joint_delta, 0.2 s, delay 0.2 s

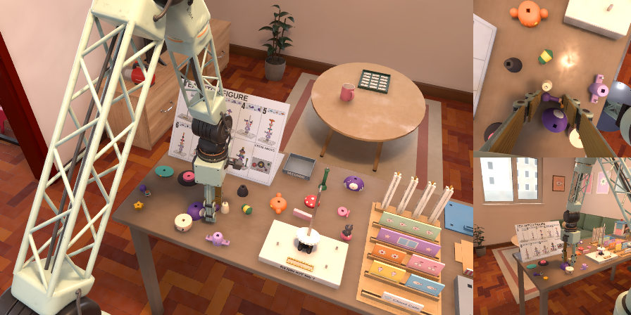R joints 7 33 130 0 17 74, 597 -67 27, 0 0 -100, -99 -17 0, 62. Torso joints 13. Camera -125 -415 956, 70 27 -66, 38 -92 3

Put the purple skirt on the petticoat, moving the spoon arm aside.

R499493497500510491490
